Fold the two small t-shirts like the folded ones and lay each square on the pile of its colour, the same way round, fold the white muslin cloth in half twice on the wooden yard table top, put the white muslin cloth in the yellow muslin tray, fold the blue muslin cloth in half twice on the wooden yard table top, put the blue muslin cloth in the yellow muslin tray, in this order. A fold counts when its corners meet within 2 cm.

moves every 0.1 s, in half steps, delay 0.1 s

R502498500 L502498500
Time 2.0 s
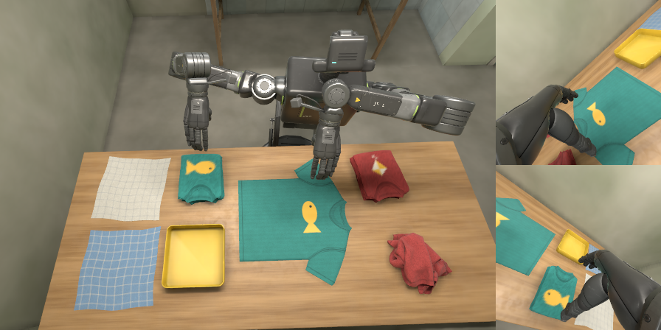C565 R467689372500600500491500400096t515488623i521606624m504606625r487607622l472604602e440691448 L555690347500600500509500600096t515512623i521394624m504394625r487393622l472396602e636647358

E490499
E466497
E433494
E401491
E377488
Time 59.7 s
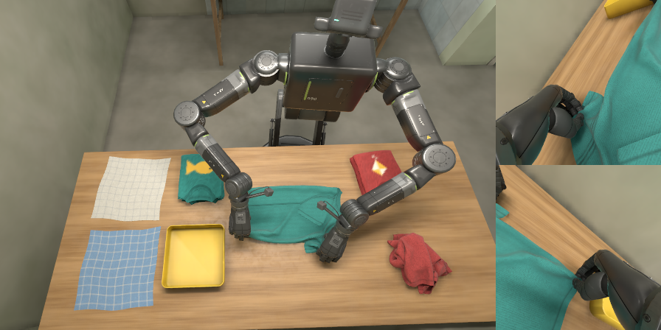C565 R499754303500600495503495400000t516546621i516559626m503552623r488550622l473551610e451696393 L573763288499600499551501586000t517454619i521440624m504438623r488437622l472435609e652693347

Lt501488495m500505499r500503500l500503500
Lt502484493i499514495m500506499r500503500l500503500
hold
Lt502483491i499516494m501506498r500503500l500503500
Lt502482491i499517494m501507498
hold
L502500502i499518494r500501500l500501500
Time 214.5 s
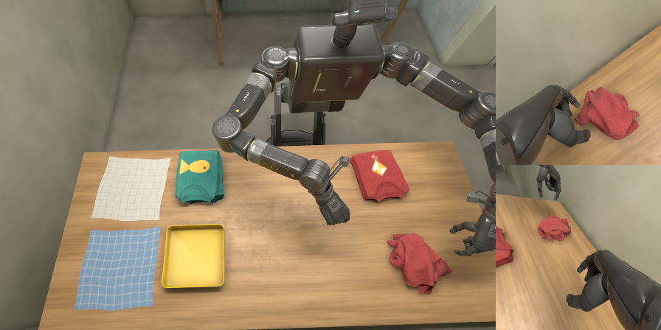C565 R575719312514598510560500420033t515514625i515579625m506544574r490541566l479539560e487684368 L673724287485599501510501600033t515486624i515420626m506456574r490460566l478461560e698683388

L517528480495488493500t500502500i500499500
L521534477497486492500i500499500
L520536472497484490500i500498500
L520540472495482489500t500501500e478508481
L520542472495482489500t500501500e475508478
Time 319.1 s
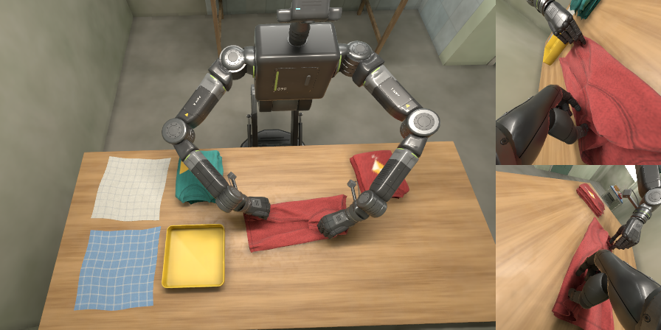C565 R512761323504599490599498515017t515525624i515570625m506544575r491540566l479539560e440705381 L579759305504598480598500517017t515475624i516431625m507456574r490460566l479461560e644686375

R470498495
R470498495
R470498495
R470498495
R472498495
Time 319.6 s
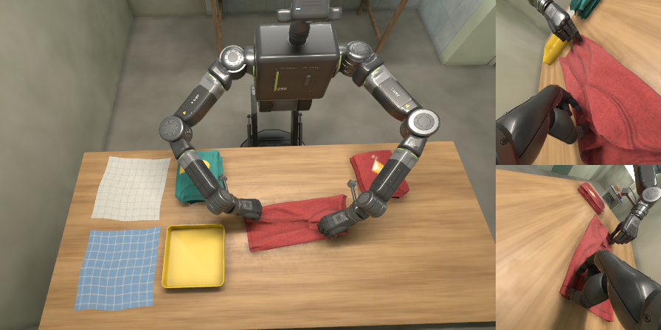C565 R504761322504599490599498515017t515525624i515570625m506544575r491540566l479539560e437704383 L579760305504598480598500517017t515475624i516431625m507456574r490460566l479461560e644686375

R472498495
R472498495
R474498495
R476498495 L500498502
R480496497
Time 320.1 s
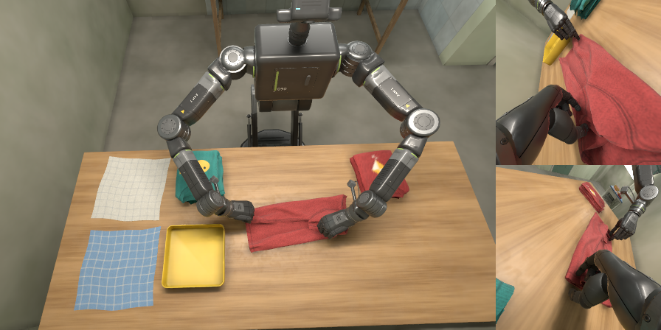C565 R497761320504599490599498515017t515525624i515570625m506544575r491540566l479539560e435704384 L579759305504598480598500517017t515475624i516431625m507456574r490460566l479461560e644686375

R482496497
R484492497502502502500
R486490497
R486484497502504500500
R486482499502506500500
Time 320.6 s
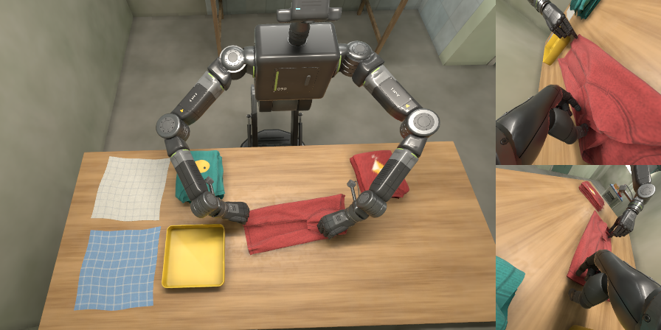C565 R492760319503600491599498514017t515525624i515570625m506544575r491540566l479539560e434703385 L579760305504598480598500517017t515475624i516431625m507456574r490460566l479461560e644686375

R488480500502506500500e492484500
R490478500502506500500
R492476498502506500500
R492476498502506500500
hold
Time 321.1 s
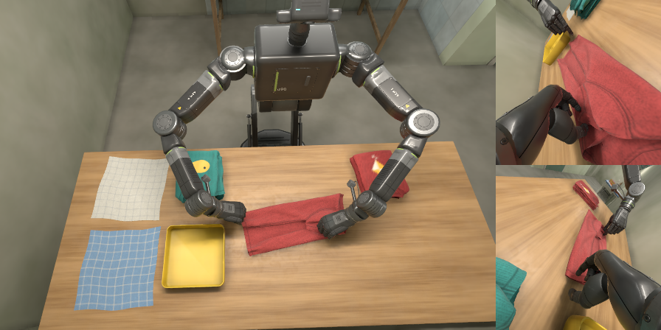C565 R489755318503600492600498509017t515525624i515570625m506544575r491540566l479539560e432700385 L579760305504598480598500517017t515475624i516431625m507456574r490460566l479461560e644686375

R498494502
R500498502500502502500
hold
R502496502500500500500
R504496500 Lt499499500i499501500
